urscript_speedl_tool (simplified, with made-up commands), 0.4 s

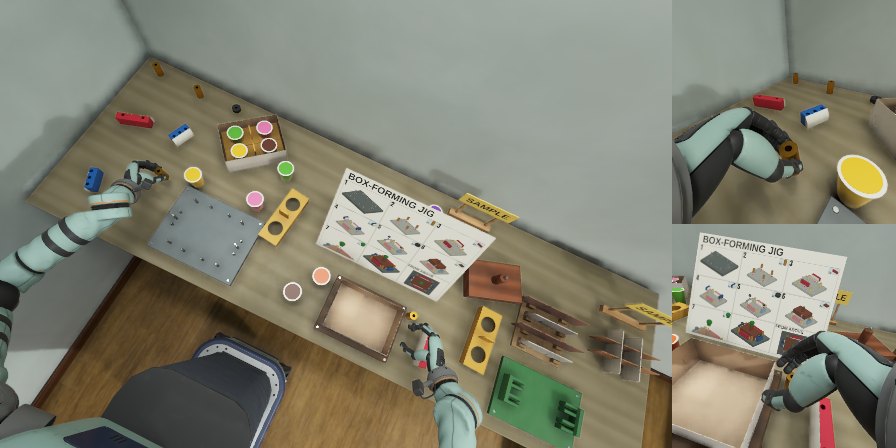R 273 842 -17, -50 81 31, 53 0 85, 34, tips 13 16 104, 18 62 105, 3 63 105. L -396 886 416, 49 78 39, 62 0 -79, 15, tips 13 -25 105, 17 -53 105, 3 -53 106. Base. Camera 964, 10 95 30, 99 -11 0

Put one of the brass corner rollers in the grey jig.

right: speedl(in_tool([-0.122, 0.147, 0.032, 0.24, 0.05, -0.33]), a=5)
right: rq_move(147)
right: set_thumb([0.000, 0.000, 0.000])
right: set_index([0.000, 0.000, 0.000])
right: set_middle([0.000, 0.000, 0.000])
left: speedl(in_tool([0.049, 0.219, -0.079, -0.14, -0.01, 0.19]), a=5)
left: rq_move(255)
left: set_thumb([0.000, -0.007, -0.001])
left: set_index([0.000, 0.005, -0.001])
left: set_middle([0.001, 0.006, -0.002])
set_base([0.000, 0.000, 0.000])
